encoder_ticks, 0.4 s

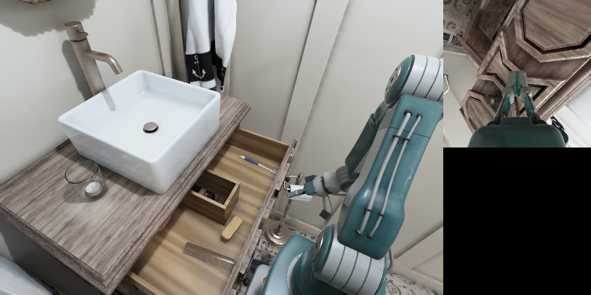R joints 88 35 141 70 50 -112, 172 -257 99, 71 24 -66, 41 63 66, 0. Camera 159 283 803, 34 -62 -70, -87 -50 2
3052,2443,3649,2842,2616,772,0

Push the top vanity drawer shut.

3052,2495,3640,2939,2616,698,0
